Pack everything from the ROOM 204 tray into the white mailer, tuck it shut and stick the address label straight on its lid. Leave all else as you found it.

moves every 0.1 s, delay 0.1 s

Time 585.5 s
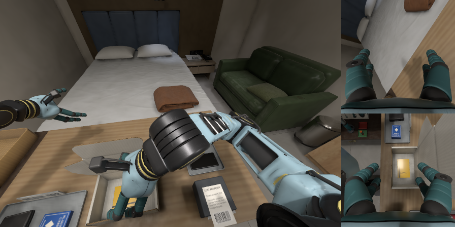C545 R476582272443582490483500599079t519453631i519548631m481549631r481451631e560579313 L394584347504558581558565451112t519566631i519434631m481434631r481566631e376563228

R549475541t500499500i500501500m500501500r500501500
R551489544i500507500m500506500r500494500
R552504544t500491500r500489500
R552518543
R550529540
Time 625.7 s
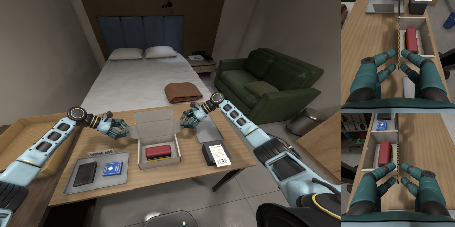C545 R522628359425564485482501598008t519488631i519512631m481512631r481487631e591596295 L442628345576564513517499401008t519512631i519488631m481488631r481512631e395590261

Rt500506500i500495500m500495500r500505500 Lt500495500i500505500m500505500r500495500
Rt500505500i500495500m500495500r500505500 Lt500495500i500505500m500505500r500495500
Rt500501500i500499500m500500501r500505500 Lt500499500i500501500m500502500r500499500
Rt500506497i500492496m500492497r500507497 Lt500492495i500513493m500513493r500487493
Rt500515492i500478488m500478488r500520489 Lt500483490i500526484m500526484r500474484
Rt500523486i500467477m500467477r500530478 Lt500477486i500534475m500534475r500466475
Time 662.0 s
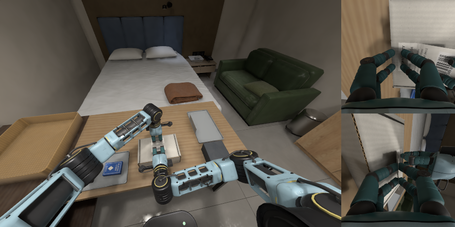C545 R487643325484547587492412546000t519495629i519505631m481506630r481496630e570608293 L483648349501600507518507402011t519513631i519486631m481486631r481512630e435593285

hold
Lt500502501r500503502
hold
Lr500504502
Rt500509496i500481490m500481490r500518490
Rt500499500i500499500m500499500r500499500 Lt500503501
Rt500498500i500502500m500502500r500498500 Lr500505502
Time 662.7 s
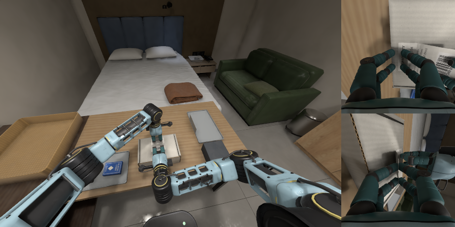C545 R487642325484547587492412546000t519495629i519506631m481506631r481495630e570608293 L483648349500600507518507402011t519513631i519486631m481486631r481512630e435593285

Rt500496500i500504500m500504500r500496500
Rt500489500i500513499m500511499r500488500
Rt500477501i500522499m500520500r500475500 Lt500503501r500505502
Rt500474501i500518500r500474499
Rt500478500r500478498 Lr500506503
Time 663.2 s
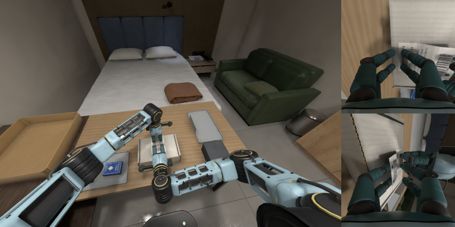C545 R487642325484547587492412546019t519482630i519517631m481517631r481483631e570608293 L483648349500600507518507402011t519514631i519486631m481486631r481513630e435593285

Rt500486499i500504500r500486498
Rt500495500i500497500m500497500r500496500
R500501498t500511500i500483496m500483496r500519498
Rt500522497i500470489m500470489r500535492 Lr500506503
Rt500528493i500466483m500466483r500540485
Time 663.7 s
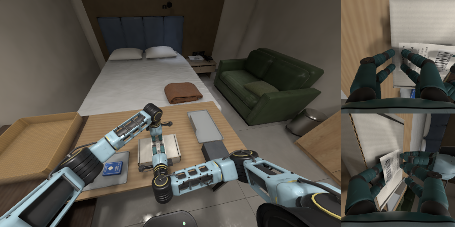C545 R487642325484547587492412546033t519470630i519518629m481518629r481473629e570608293 L483648349500600507518507402012t519514631i519486631m481486631r481513631e435593285

Rt500514496i500482491m500483491r500522492
Rt500506500i500495500m500495500r500509498 Lt500502501
Rt500500502i500504505m500500503r500503501
Rt500498502i500506505m500503504r500499502 Lt500501501
Rt500495502i500507504m500505503r500496502
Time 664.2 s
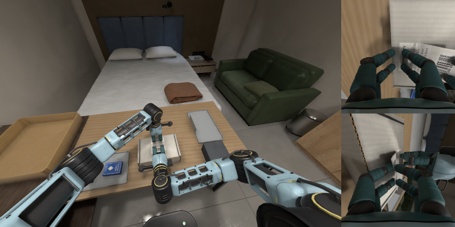C545 R487642325484547587492412546000t519486628i519501624m481502625r481489628e570608293 L483648349500600507518507402012t519515631i519486631m481486631r481514631e435593285

Rt500495502i500508504m500505503r500495502 Lr500506503
Rt500495501i500508503m500507503r500494502 Lr500507502
Rm500507503r500495502
Rt500497500i500505501r500495501 Lt500501500
Ri500504501m500504501r500496501
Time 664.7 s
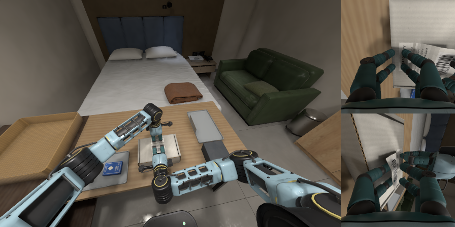C545 R487642325484547587492412546014t519480630i519511629m481510629r481484630e570608293 L483648349500600507518507402012t519514632i519486631m481486631r481513631e435593285

Rt500498501m500503501
R499500500i500502501
R499500501 Lr500507503
Ri500501501m500501500r500499500
hold
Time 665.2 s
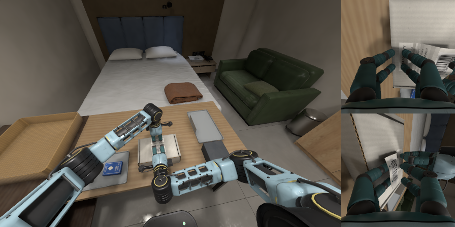C545 R487642325484547587492412546021t519478631i519515630m481514630r481481631e570608293 L482648349500600507518507402012t519515631i519486631m481486631r481514631e435593285

Rm500501500
Lr500508503
hold
R500500499 Lt500500501
R500500496 Lt500500501
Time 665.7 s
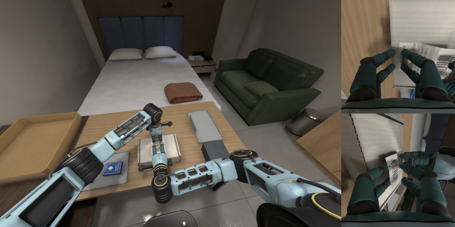C545 R487642326484547587491412546021t519478631i519515631m481515630r481480631e570608293 L483648349500600507518507402012t519515631i519486631m481486631r481514631e435593285

R501500492 Lt500499500
R502499487
R504498482t500499500r500499500
R509496478500499500500i500501500e506501497
R517494477500498500500e516497499 L499505499
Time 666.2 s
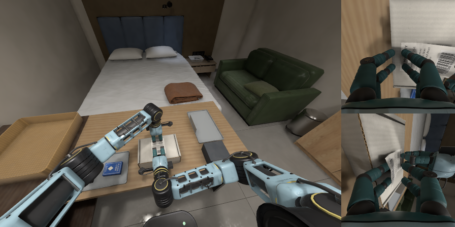C545 R488642322484547587492412546023t519476631i519515631m481515630r481479631e570609292 L483648349500600506518506402012t519514631i519486631m481486631r481517632e436593284

R532490486500496500500t500495500i500513500m500513501r500493500e534488502 L499500499r500504502
R545488496500494499500 L499494497r500504502
R556484505500492499500 L501493488499500499500
R560482511500491500500t500499500m500505500 L504494477497500499500r500501501
R562480516500490500500 L505499473496500499500r500496499e490506494
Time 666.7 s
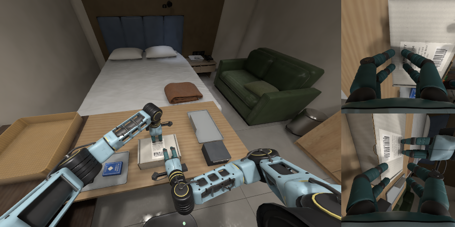C545 R503638318477547585487412546039t519472631i519527631m481527631r481472631e585604291 L483646346501600506518506402011t519514631i519486631m481486631r481519633e434593284

R561481520500490500500 L504504476496500499500r500495498
R559485525500490500500 L502509484
R556490528501491500500 L500511492
R547492525501492500500
R537493518500494500500 L499504498r500499500
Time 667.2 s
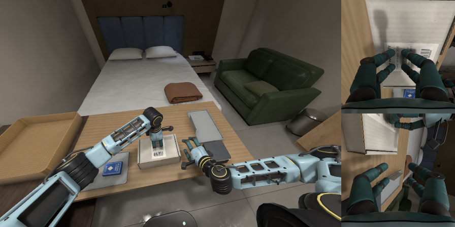C545 R526632328465547581482412543040t519472631i519528631m481528631r481472631e615581282 L484648340501600502518502402011t519514631i519486631m481486631r481515631e431595282

R522495511 L499498498
L500492495
L502491482
R500499499 L505493469
L506499462
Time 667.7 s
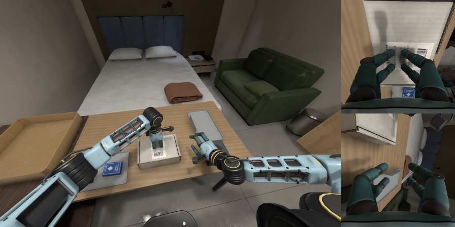C545 R534630332462547579480412543040t519472631i519528631m481528631r481472631e622571273 L485646337501600502518502402011t519514631i519486631m481486631r481514631e430596281

L506505464
L503509476
L501511487
L500509495
hold
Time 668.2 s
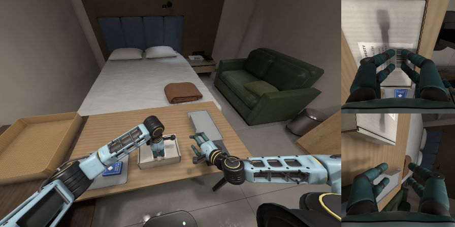C545 R534630332462547579480412543040t519472631i519528631m481528631r481472631e622571274 L486648327502600503518502402011t519514631i519486631m481486631r481514631e426600277

hold
hold
L499499499t500506500i500494500m500495500r500507500
L498492499t500518500i500482500m500481500r500521500
L495482498500498498500t500527499i500475500m500470499r500532498
L490472496502496496500t500518499m500477499r500522499
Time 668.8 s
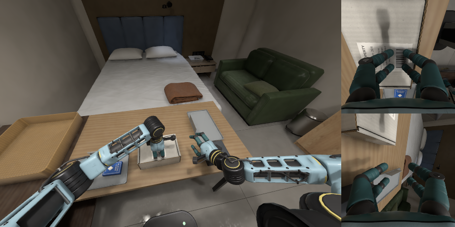C545 R534630332462547579480412543040t519472631i519528631m481528631r481472631e622571274 L487648326501600502518502402024t519521632i519480631m481480631r481520631e427600277

L481471493503493493500i500490500m500491500r500509500
L473474490505490490500t500501500r500500501e464500482
L465478489506487488500m500502501r500498501
L461481488506485487500r500498500
L460482487507484486500m500501500
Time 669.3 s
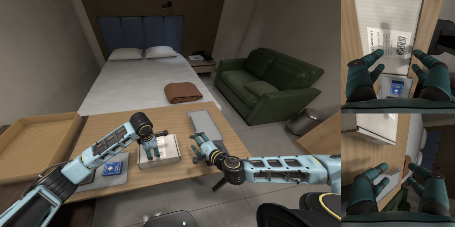C545 R534630332462547579480412543040t519472631i519528631m481528631r481472631e622571274 L479638324511599508529505404060t519539631i519462631m481461631r481539631e416600272

L459483486507484485500
L459483486507484485500
L459483486507484485500
L460484487507484485500
L460484487507484486500
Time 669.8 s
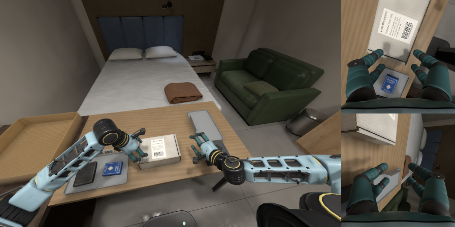C545 R534630332462547579480412543040t519472631i519528631m481528631r481472631e622571274 L464631319527594522551506414060t519538631i519462631m481462631r481538631e398600254

L461484487507484486500
L463485488506485487500
L470488490505488489500
L478491492504492492500
hold
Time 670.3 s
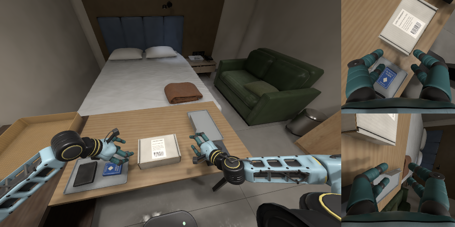C545 R534630332462547579480412543040t519472631i519528631m481528631r481472631e622571274 L449624315538584538569502427060t519538631i519462631m481462631r481538631e385591233

L495497497501498498500e494489492
hold
hold
hold
hold
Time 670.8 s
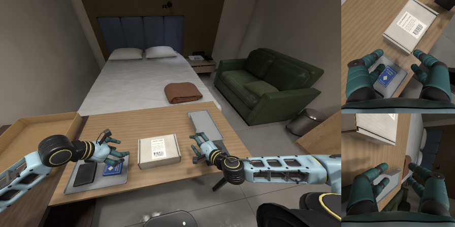C545 R534631332462547579480412543040t519472631i519528631m481528631r481472631e622571274 L446623314540582541571500430060t519538631i519462631m481462631r481538631e382586228

hold
hold
hold
hold
hold
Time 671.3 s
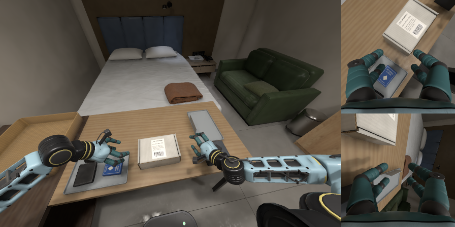C545 R534631332462547579480412543040t519472631i519528631m481528631r481472631e622571274 L446623314540582541571500430060t519538631i519462631m481462631r481538631e382586228

hold
hold
hold
hold
hold
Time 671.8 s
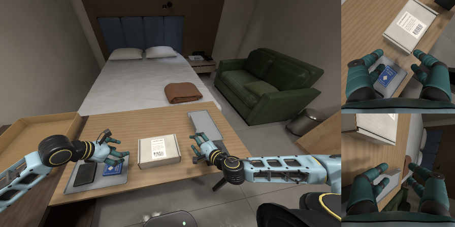C545 R534631332462547579480412543040t519472631i519528631m481528631r481472631e622571274 L446623314540582541571500430060t519538631i519462631m481462631r481538631e382586228

done
